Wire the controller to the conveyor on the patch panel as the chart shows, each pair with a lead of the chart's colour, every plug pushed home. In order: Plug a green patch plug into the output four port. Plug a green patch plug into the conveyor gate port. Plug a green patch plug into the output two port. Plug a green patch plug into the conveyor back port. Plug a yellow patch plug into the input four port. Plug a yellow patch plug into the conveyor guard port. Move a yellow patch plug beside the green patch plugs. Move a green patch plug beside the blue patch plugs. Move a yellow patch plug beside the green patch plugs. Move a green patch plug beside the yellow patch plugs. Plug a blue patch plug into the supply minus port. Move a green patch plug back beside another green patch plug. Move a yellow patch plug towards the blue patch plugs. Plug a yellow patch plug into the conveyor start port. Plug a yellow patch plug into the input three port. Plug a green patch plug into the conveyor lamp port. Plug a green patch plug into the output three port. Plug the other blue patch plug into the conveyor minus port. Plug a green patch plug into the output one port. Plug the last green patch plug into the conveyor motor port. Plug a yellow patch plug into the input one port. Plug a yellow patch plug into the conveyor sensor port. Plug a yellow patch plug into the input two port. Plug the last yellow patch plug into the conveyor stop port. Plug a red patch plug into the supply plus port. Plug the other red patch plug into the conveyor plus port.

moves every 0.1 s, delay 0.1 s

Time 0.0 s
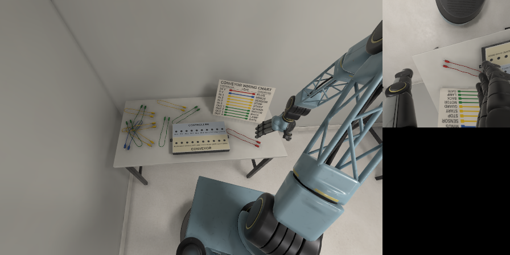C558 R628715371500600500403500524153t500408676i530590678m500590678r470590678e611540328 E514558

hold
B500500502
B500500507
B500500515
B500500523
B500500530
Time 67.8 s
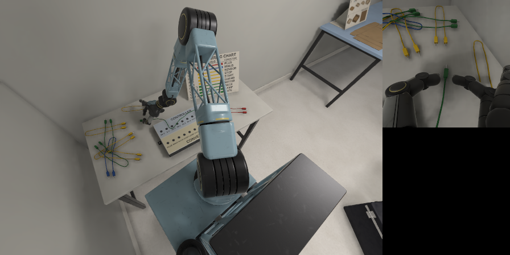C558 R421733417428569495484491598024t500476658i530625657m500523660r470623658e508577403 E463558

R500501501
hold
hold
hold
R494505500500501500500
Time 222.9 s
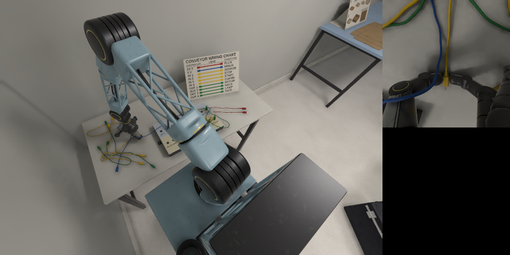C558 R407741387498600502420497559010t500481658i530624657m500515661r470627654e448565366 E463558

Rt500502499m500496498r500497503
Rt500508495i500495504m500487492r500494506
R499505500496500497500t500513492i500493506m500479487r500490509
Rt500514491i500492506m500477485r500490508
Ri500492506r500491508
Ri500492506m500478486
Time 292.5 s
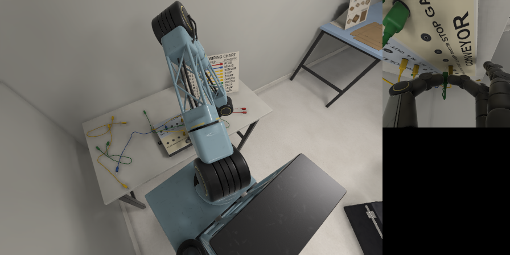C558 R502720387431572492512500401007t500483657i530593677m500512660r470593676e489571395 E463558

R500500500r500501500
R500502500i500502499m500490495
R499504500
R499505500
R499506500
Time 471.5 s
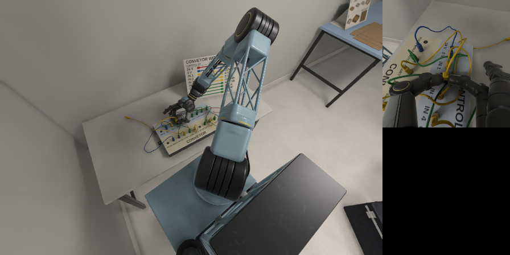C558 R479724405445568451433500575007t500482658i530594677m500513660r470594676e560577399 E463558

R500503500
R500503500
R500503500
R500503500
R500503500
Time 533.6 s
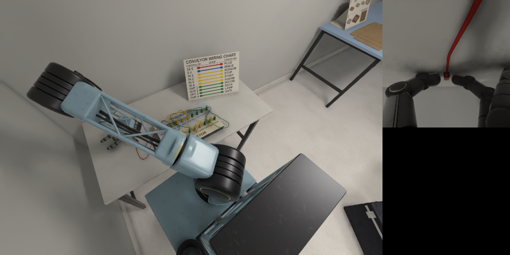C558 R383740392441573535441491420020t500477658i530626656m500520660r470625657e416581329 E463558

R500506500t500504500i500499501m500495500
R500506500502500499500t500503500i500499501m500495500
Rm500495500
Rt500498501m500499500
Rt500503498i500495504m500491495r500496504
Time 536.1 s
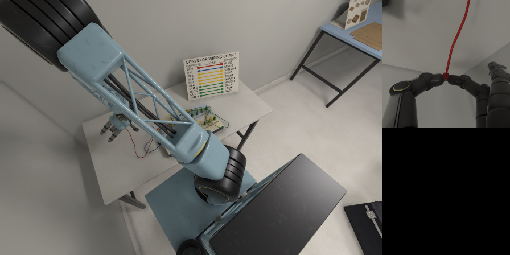C558 R401701380457587523445494417006t500483657i530599674m500513660r470600675e451532326 E463558

R516497489495498492500i500496502
R512500492496498494500
R510501491496498495500
R511500492496499495500t500513493m500479487
R511500492497499495500t500513492m500477486
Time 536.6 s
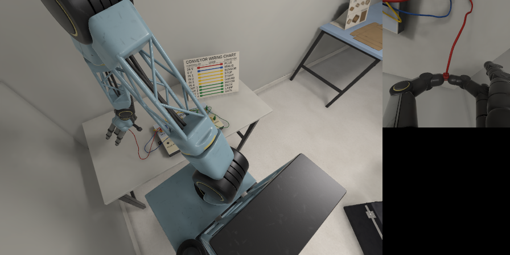C558 R409700374468593515447495415006t500483657i530595677m500513660r470600675e464527336 E463558

R510500492497499495500
R510501491497498495500t500512494i500499500m500480489
R512500492496498494500t500508496i500497501m500486493r500498501
R514500489496498493500
R516500486495498492500i500499500r500499500e529505531
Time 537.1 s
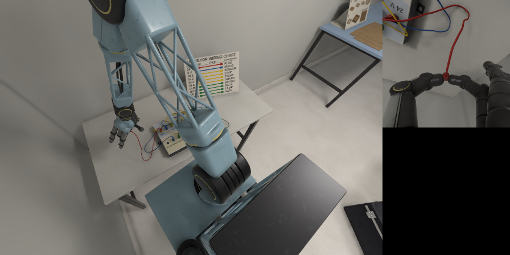C558 R414700370476597510449496414007t500483657i530593677m500513660r470599675e478527351 E463558

R517500485495498492500t500507496m500488493e520505521
R516501485495498492500t500508495i500502499m500486492e514504515
R519501484494497491500t500510494m500483490r500498500e513505514
R529501478492496486500t500512493m500480488e514507518
R539500473490495481500t500513492m500478486r500497501
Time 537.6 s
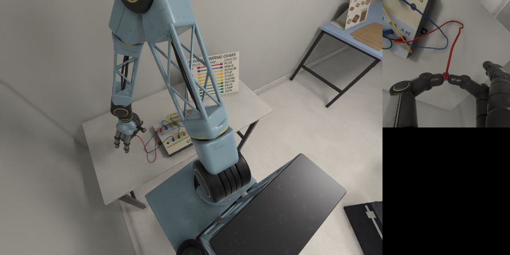C558 R424700362492600501452497412007t500483657i530593677m500513660r470597675e486529359 E463558

R544500473489495478500t500514492m500477486
R544500476489495476500i500501500
R544500483490495475500
R544501490490494475500
R545501500491495475500
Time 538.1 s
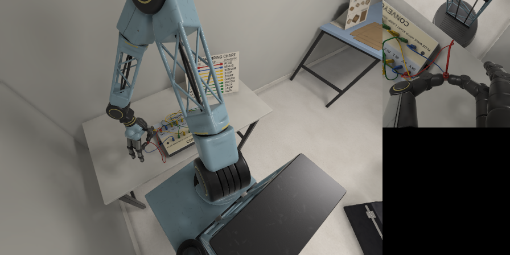C558 R448699350531594485460499408006t500483657i530595676m500513660r470595676e486537368 E463558

R545501510491495475500
R543502523492495475500
R540504530494496478500
R530506530496497484500
R520506523498498490500
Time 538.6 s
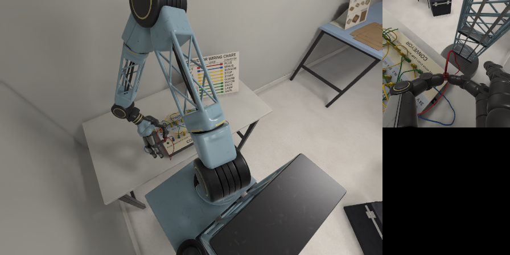C558 R470700358565572477467500406006t500483657i530595677m500513660r470595676e482550378 E463558

R510504513
Rm500478486
Rt500512493i500499500m500480488r500499500
Rt500509495i500498501m500485492r500498501
Rt500506497i500498501m500490495r500497501
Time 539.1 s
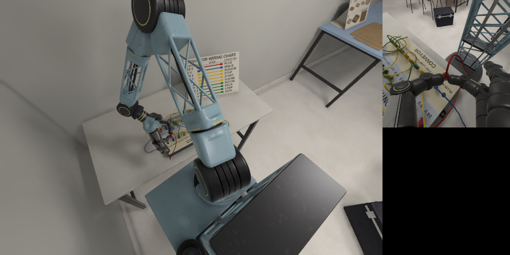C558 R474701363570568477468501405006t500483657i530594677m500513660r470594676e480552380 E463558

Ri500499500r500499501
R497501500i500500499m500489494r500501500
R487505500i500501499e494509504
R481513500
R484532500
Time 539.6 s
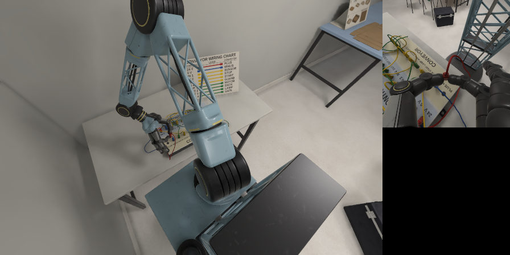C558 R470703363570568478468501405007t500483658i530593677m500513661r470594677e478556381 E463558

R492544501t500507496i500501500
R498542501i500501500m500487493
R500529500t500509495m500485491r500501499
R500514499t500511494m500482489
Rm500481488
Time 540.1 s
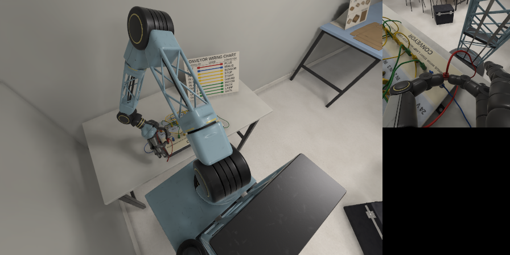C558 R467720363570567477468501405007t500483657i530594676m500513660r470594677e470570386 E463558

Rt500508496i500498501m500486492r500498501
R501500500t500506497i500499501m500488494r500499501
hold
Ri500501500
R500501500
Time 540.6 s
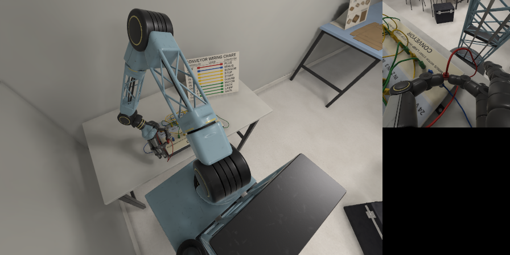C558 R468721363570568478469501405007t500483657i530594677m500513661r470594677e470570386 E463558

R500503500
R500505500
R500505500
R499504502
R498503504
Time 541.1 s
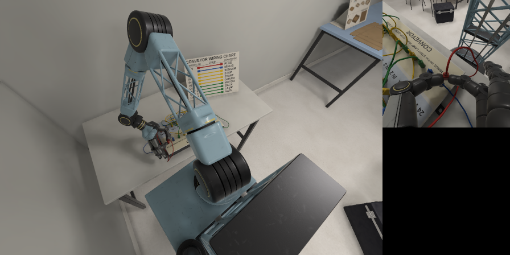C558 R467723364570568478468501405007t500483658i530594677m500513661r470594677e470572386 E463558

R497503505
R497502505
R497501505
R498501504
R499502502
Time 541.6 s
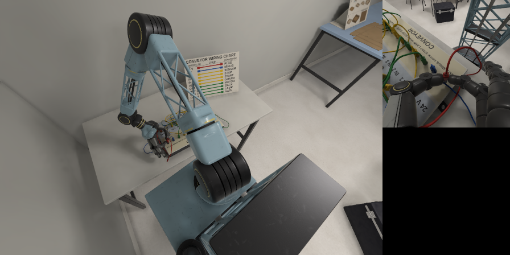C558 R466724366570568478468501405007t500483658i530594677m500513661r470594677e469573387 E463558

R500503501
R500503500
R500503500
R500503500
R500503500
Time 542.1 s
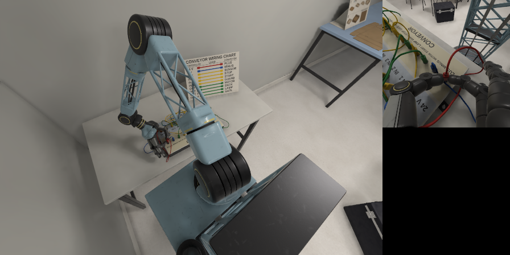C558 R466725366570568478468501405007t500483658i530594677m500513660r470594677e469574387 E463558

R500503500
R500503500
R501503500t500508496i500500499m500486492r500501499
R501504500t500509495m500484491
R501504500t500511494m500482489
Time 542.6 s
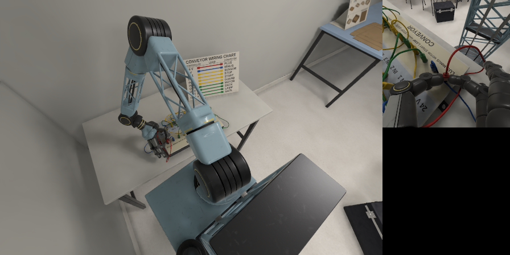C558 R466726366570568478468501405007t500483657i530594677m500513660r470594676e468576388 E463558

R501504501t500512494m500480488
R501504501t500513493m500478487
R500500500t500514492m500477485
hold
hold
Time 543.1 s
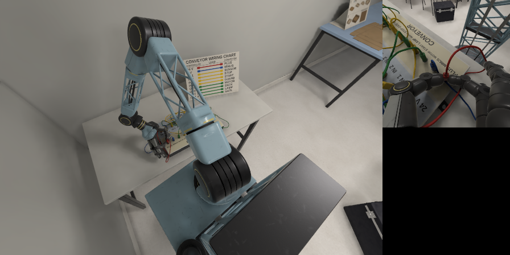C558 R466727367570568478468501405006t500483657i530594676m500513660r470595676e468576388 E463558

Rm500477486
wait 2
R501497500t500513493m500479487r500499500
R501494500t500509495i500498501m500484491r500497501
R500491500500499500500t500507497i500497501m500487494
R500490499500497500500t500509496i500499501m500485492r500500501
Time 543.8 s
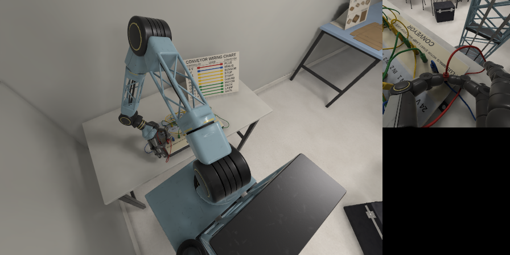C558 R466726367570568478469501405007t500483657i530594676m500513660r470593676e469574387 E463558

R502489497500493500500t500508496
R504489494500487500500t500507496m500488493
R504490492500480500500
R504492492499475500500t500508496i500501500m500486493r500500499
R504494493500471500500r500501499
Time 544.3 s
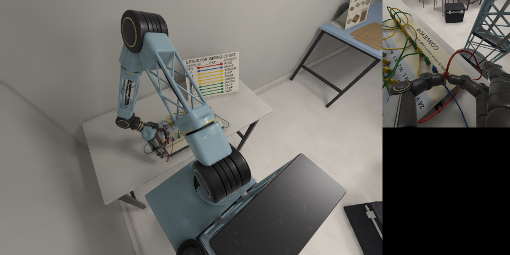C558 R467720364573568494491501400007t500483658i530593677m500513661r470593677e463568380 E463558

R505497495500468500500t500509495i500501499m500484491e477490477
R505499496500468500500t500510494m500482489
R503500499500469500500t500512494m500480488
R502501499500472500500t500513492m500478486
R502503498500475500500t500515491m500476484
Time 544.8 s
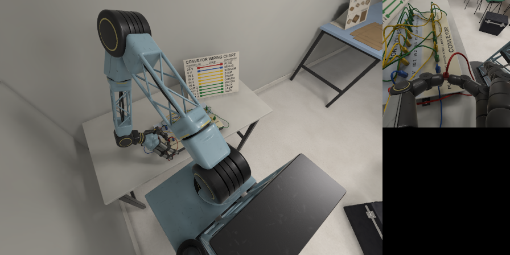C558 R469719364566568532545500410006t500483658i530594676m500513660r470594676e452563368 E463558

R501503499500482500500
R501502500500489500500
R501501500500495500500t500513493m500478487
R501501500500498500500t500510495i500498501m500483491r500498501
Rt500507497i500497502m500488494r500497501
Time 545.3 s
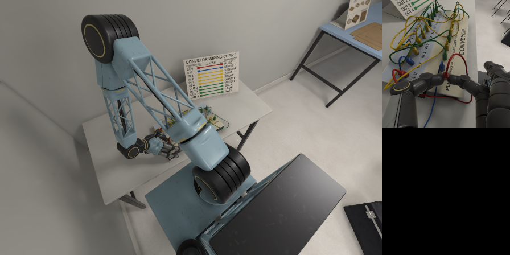C558 R469720364556568547564500423006t500483658i530595676m500513660r470594676e448564364 E463558

Ri500498501r500499501
Rt500507496i500500501
Ri500501499r500501499
hold
R500502500
R500505500
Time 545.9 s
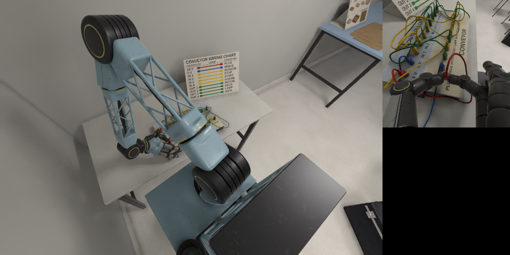C558 R470721364556568547564500423007t500483658i530593677m500513661r470593677e447564364 E463558

R500506500
R499505501
R497503502
R495502503
R495501504
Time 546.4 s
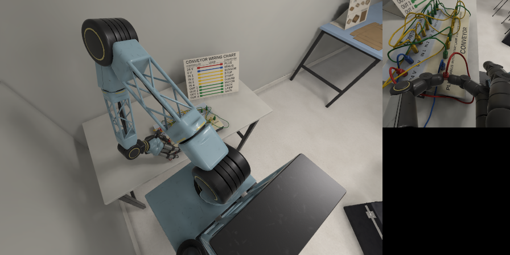C558 R469723364556568547564500423007t500483658i530593676m500513661r470593676e446566365 E463558

R496501504
R496501504e502502503
R495501503e502502503
R496501502
R499502501
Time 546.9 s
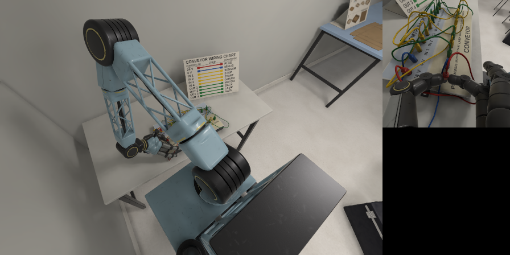C558 R466723366556568547564500423007t500483658i530593676m500513661r470593676e447567365 E463558

R501503501
R501503500
R500502500
R500502500
R500503500
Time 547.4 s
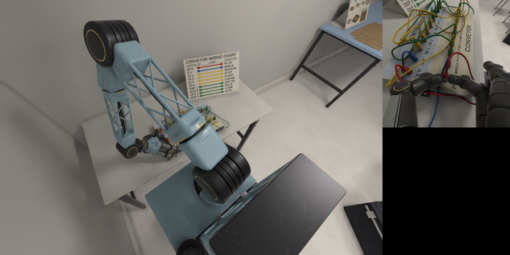C558 R466725366556568547564500423007t500483658i530593676m500513661r470593676e446568366 E463558

R500504500t500508496i500501500m500486492r500501500
R500503500m500487493
R500503501t500509495m500485491
R500504501t500511494m500482489
R500504501t500512493m500480488
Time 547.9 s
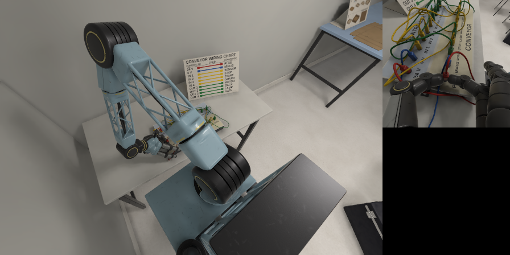C558 R466726366556568547564500423007t500483658i530595676m500513661r470594676e445569366 E463558

R500504501t500513493m500478487
R500500500t500515492m500476485
hold
hold
hold
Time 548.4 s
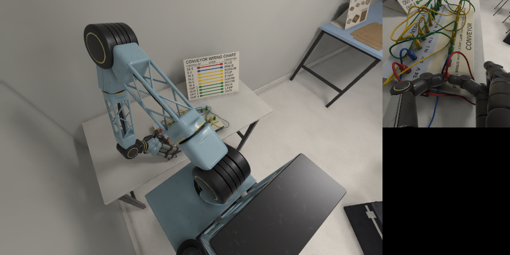C558 R466727366556568547564499424006t500484658i530595676m500513660r470594676e445570366 E463558

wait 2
R501502501t500514492m500477486
R501505501t500510494i500497501m500482489r500497501
R501508502t500508496m500486493r500497502
R501510502t500509495i500498501m500484491r500498501
R501510502t500511495i500501500m500482490r500501500
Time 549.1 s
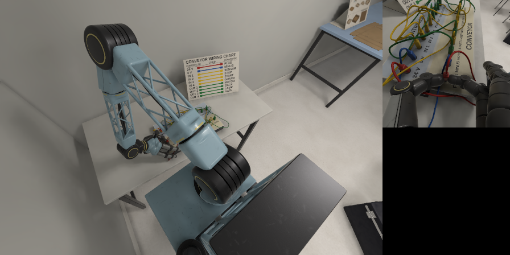C558 R466728367556568547564500424007t500483657i530592677m500513660r470593677e444571367 E463558

R501510501t500512494m500479488
Rt500513493m500477487
Rt500514492m500475485
Ri500501500
hold
hold
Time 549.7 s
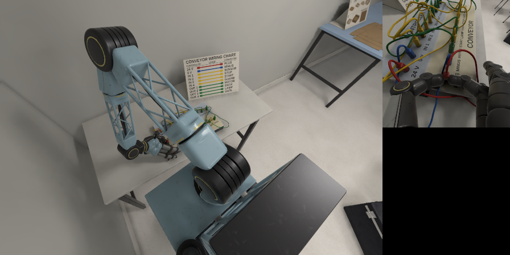C558 R466729367556568547565500424006t500484657i530595677m500513659r470594677e444572367 E463558

R501503501t500513494i500503498m500478488r500504498
R502500501t500505497i500514492m500489494r500515492
R502499501t500497500i500522487m500502499r500524485
Rt500494501i500517490m500507500r500521486
Rt500494501i500516489m500509501r500516489
Rt500494501i500511491m500508501r500509494
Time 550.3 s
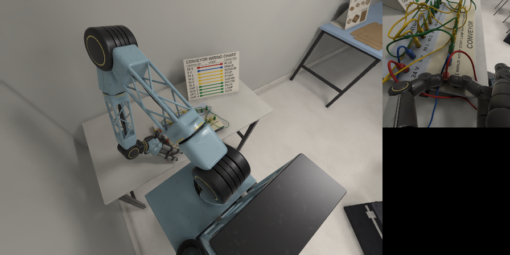C558 R466729366556568547564500424016t500480657i530616664m500518660r470619662e444572366 E463558

Rt500495501m500503501r500506495
hold
Rm500499500r500502498
hold
R499501501t500499501r500503497
Rr500505496
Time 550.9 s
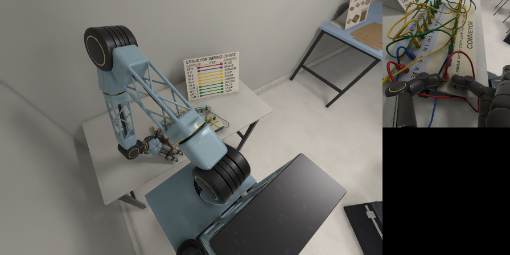C558 R466729367556568547564500423023t500475658i530624657m500521660r470621660e444572366 E463558

Rt500500501m500499500
Rr500504496
Rt500500501r500501499
Rt500500501
R499494499t500499501m500502500
